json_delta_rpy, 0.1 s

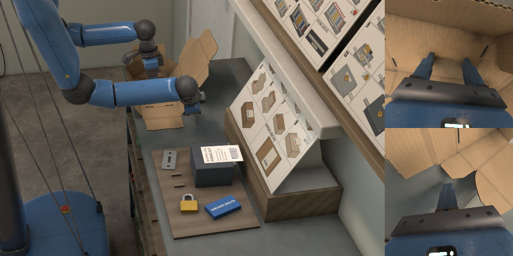R 563 -104 47, 29 61 -74, 2 77 64, 0. L 461 113 16, 13 0 -99, 2 100 0, 66. Base. Camera 159 -1669 1124, 20 79 -59, 97 -22 3

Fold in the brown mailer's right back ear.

{"right": {"position": {"x": -3.4, "y": 12.7, "z": -2.9}, "rotation": {"roll": 0.7, "pitch": 1.3, "yaw": 1.2}}}
